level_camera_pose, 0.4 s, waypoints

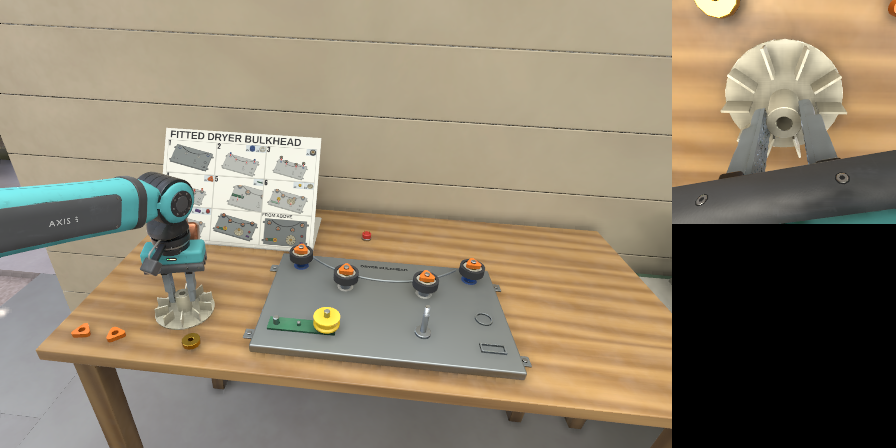R -298 552 639, 0 100 0, -99 0 -15, 28. Camera 595, 2 50 86, 100 -4 0
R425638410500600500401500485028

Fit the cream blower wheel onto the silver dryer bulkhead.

R430620409500600500401500489000
